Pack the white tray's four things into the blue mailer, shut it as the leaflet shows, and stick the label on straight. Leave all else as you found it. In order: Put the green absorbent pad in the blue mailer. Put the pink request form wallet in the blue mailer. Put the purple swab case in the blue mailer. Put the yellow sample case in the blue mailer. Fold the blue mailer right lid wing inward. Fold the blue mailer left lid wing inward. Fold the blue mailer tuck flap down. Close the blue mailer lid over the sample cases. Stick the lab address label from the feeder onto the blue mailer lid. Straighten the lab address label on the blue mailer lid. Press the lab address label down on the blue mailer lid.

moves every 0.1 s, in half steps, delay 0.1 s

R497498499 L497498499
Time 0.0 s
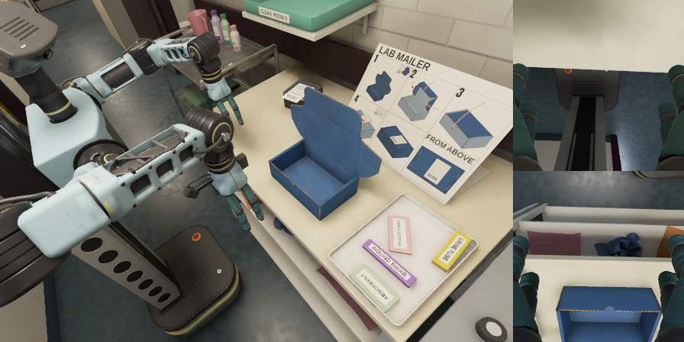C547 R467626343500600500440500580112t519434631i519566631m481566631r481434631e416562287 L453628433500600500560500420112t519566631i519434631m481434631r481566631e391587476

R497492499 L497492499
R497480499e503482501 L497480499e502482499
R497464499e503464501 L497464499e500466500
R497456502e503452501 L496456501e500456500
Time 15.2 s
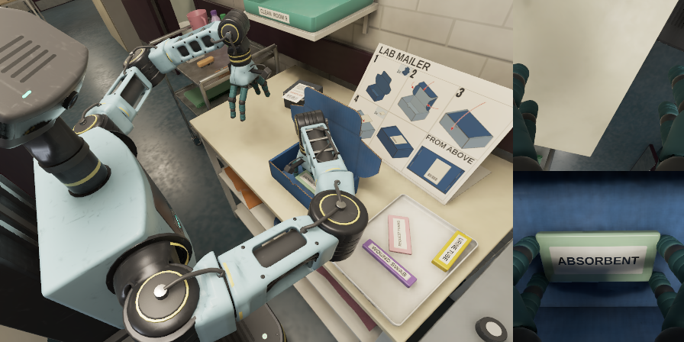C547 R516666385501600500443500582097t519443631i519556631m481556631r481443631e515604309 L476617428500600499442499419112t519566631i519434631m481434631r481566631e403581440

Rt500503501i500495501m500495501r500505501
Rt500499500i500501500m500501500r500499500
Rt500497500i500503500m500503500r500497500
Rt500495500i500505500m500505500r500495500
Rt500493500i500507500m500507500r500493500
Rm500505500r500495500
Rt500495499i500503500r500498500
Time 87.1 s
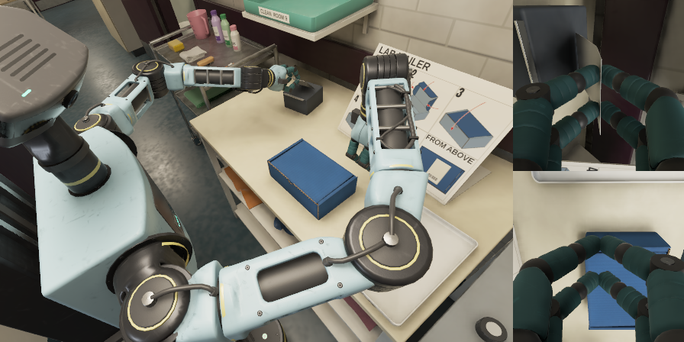C547 R545624361500600500418500443000t519495630i519508630m481506631r481494631e524585288 L513630477563546562533411532000t518506630i519495630m481495630r481506630e402590440

Re498500501 L494482368492514510500e496482501
Rr500503498 L494486361491516511500e500482500
Rm500497498 L493486359489516512500e511482498
L493488359491514511500e521482495
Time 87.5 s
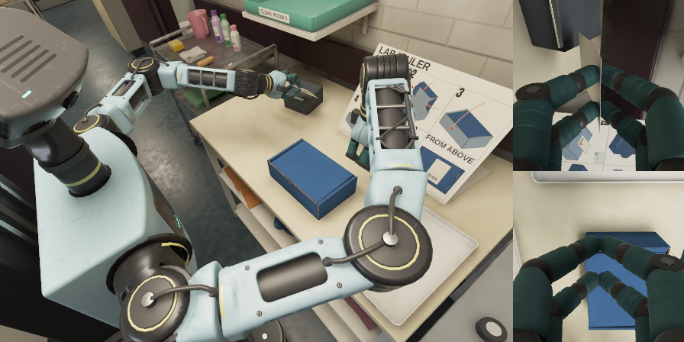C547 R545624361500600500418500443000t519495630i519508630m481506631r481493631e524585288 L512627452566553553542415533000t518506630i519495630m481495630r481506630e401587440

L494490358491514511500
L494492358492512510500
L494494358495510506500
R492500510 L496498360
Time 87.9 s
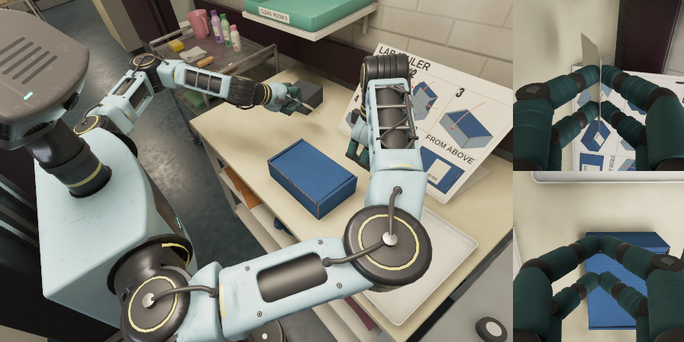C547 R545624361500600500418500443000t519495630i519508630m481507630r481494630e524585288 L511626431566558548547419533000t518506630i519495630m481495630r481506630e407585439

R478502532 L497502359500504500500e573494476
R462504558 L497506359502502496500
R451506580 L497508359
R444506592 L497506359504500495500
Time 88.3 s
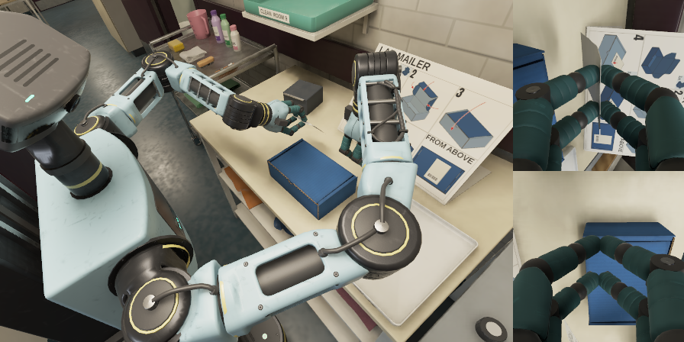C547 R539625371500600500418500443000t519495630i519508630m481507630r481494630e522585296 L510627404568557547547417532000t518506630i519495630m481495630r481506630e420585434

R439506595e460494590 L497506359504500495500
R441506591e454490585 L496506364504500495500
R448506580 L497506376502502496500e588492427
R460506559 L496504406502502496500e565482439
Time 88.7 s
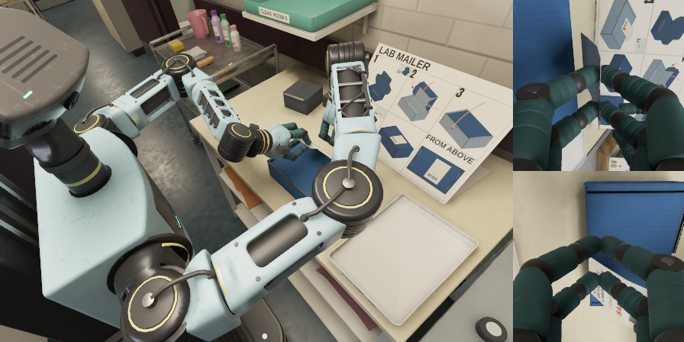C547 R530626387500600500418500443000t519495630i519508630m481507630r481494630e515584311 L510628381569554548544416530000t518506630i519495630m481495630r481506630e436585423

R477502533 L497500446
L497500478
hold
hold
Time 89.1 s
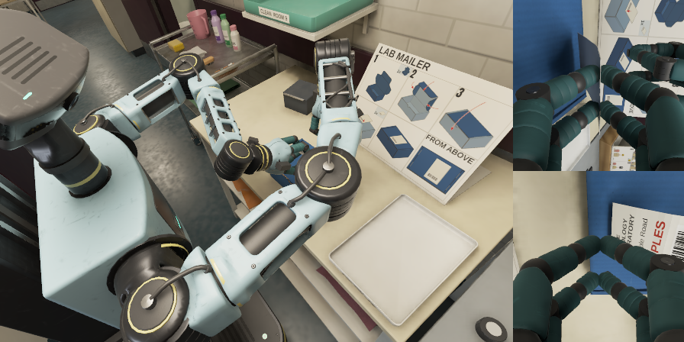C547 R528626389500600500418500443000t519495630i519508630m481507630r481494630e512584315 L510628377570553548544415530000t518506630i519495630m481495630r481506630e441583418

hold
R491526494 L506522505498498501500e504494495
R485554489 L511544509498496504500e507496493
R480578485 L506562505492496510500e507504493
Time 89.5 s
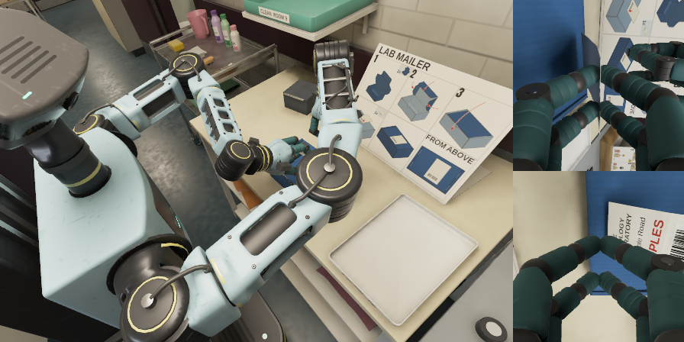C547 R527630389500600501418501443000t519495630i519508630m481507630r481494630e513586314 L511631378569554549544416531000t518506630i519495630m481495630r481506630e442582418

R479586483 L495568496487498516500t500491496i500510495m500510495r500487494e503518498
R481582486 L486562490485500520500e499526503
R483570490i500497499 L483552490486500519500
R488554494 L487534492490500514500
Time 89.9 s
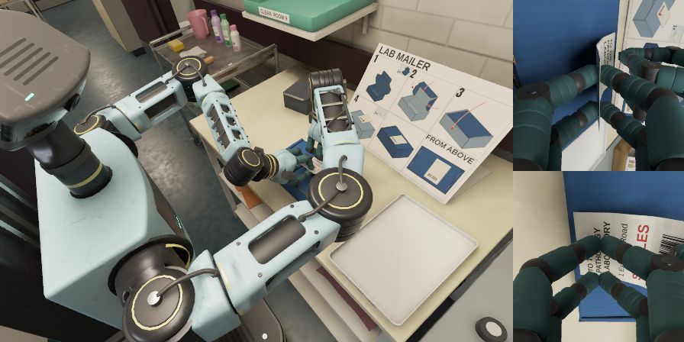C547 R524645387500600501418501443000t519495630i519508630m481507630r481494630e515593310 L509643377562565545553424538000t518506630i519494630m481495630r481506630e442586417

R492538496
R498520497
Rt500504498i500493497m500493497r500507497
Rt500510495i500484492m500484492r500516492
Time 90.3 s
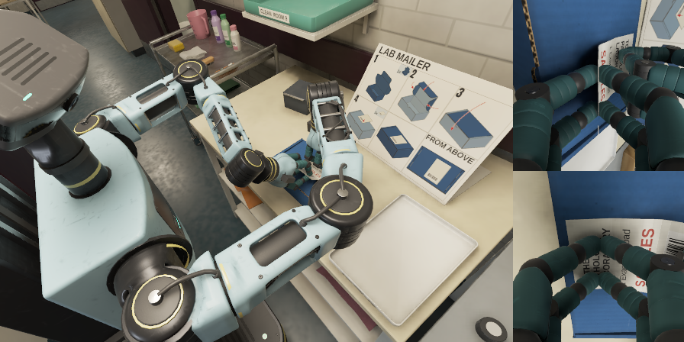C547 R524648387501600501418501443000t519496630i519508630m481506630r481494630e516595310 L509644376561567544554425539000t518506630i519494630m481494630r481506630e442587418

Rt500515492i500477487m500478487r500522487
Rr500522488
Ri500478488m500479488
Rt500514493 Lt500496498i500506498m500506498r500494497
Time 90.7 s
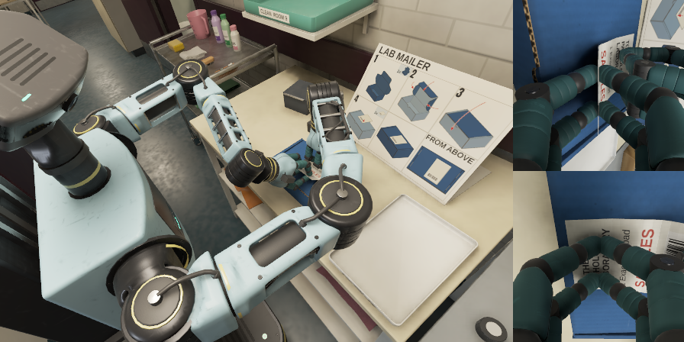C547 R524648386500600501418501443000t519497629i519507630m481505630r481495629e516595310 L509644376561567544554425539000t518506630i519494630m481494630r481506630e442587418

Lt501500500i500501500m500501500r500501500
Ri500477488 Lt500502500i500498500m500498500r500502500
Lt500504500i500496500m500496500r500504500
Rt500514493 Lt500507500i500493500m500493500r500506500
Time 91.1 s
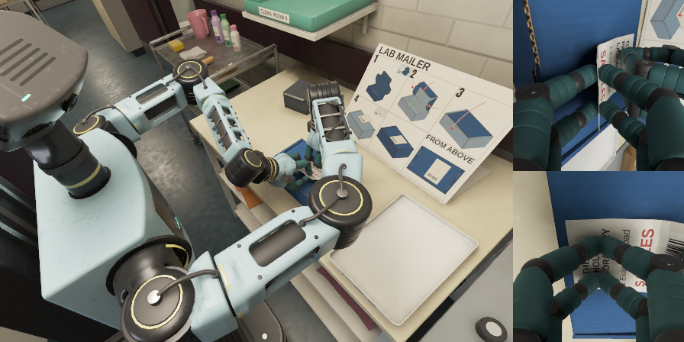C547 R524648386500600501418501443000t519497629i519507630m481505630r481495629e516595310 L509644376561567544554425539001t519509630i519492630m481492630r481509630e442587418

Li500491500m500493500r500506500
Li500491500
hold
Li500495501
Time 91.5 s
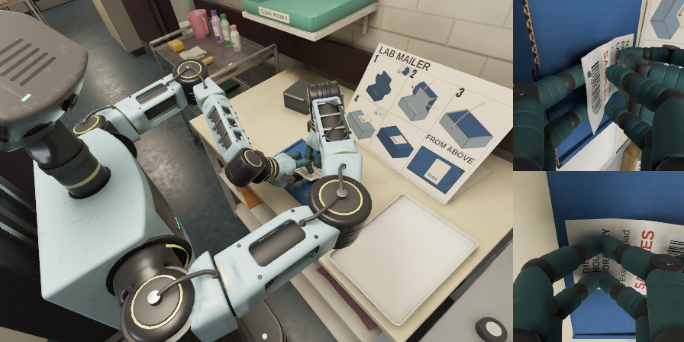C547 R524648386500600501418501443000t519497629i519507630m481505630r481495629e515595310 L509644376561567544554425539014t519514631i519484630m481486631r481514631e442587418

Rm500478488
hold
Li500499501
R499510498
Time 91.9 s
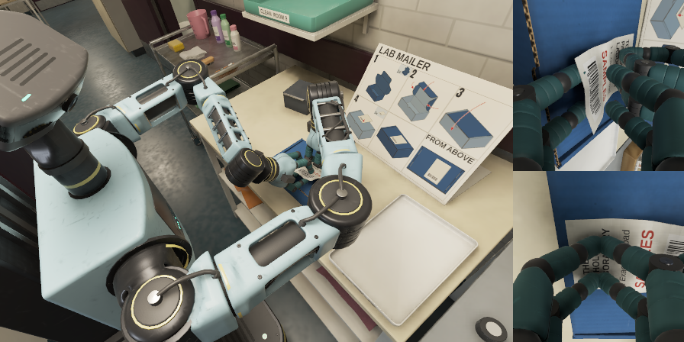C547 R524648386500600501418501443000t519497630i519507630m481505630r481495630e515595310 L509644376561567544554425539016t519514631i519482631m481485631r481514631e442587418

Li500501500
Lm500501500
Li500502500
Li500502500
